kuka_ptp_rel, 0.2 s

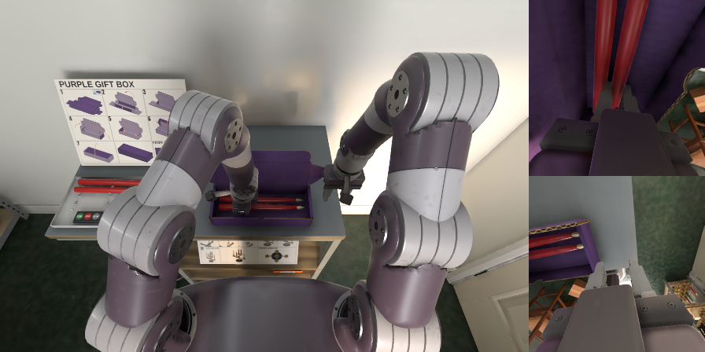R joints 3 34 -2 126 1 22 -4, 401 -204 117, 1 1 -100, 0 -100 -1, 40. L joints -24 39 23 106 -68 12 1, 417 79 21, 19 14 -97, -98 1 -19, 18. Torso joints 706. Base. Head 0 55. Camera 14 -1 771, 57 0 -82, 0 -100 0

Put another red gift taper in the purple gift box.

R: PTP_REL {A1 0.00, A2 -0.06, A3 0.01, A4 0.07, A5 0.00, A6 -0.04, A7 0.00}
R: GRIP(40.7)
L: PTP_REL {A1 0.45, A2 2.13, A3 -2.67, A4 -0.45, A5 2.21, A6 0.36, A7 -2.80}
L: GRIP(33.1)
